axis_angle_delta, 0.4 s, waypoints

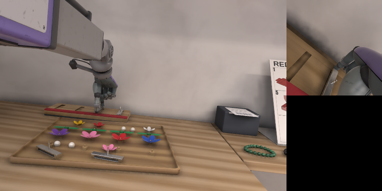R 873 98 40, 1 0 -100, 99 14 1, 41, tips 15 4 122, 15 88 122, 6 33 76, -8 29 70, -17 31 62. Base. Camera 107 -205 225, 97 18 -16, 20 -98 9

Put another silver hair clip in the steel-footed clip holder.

gripper: 5.3; thumb: 0.0 -0.7 0.0; index: 0.0 0.9 -0.2; middle: 0.0 0.1 0.5; ring: -0.1 0.0 0.2; little: 0.0 0.1 0.3
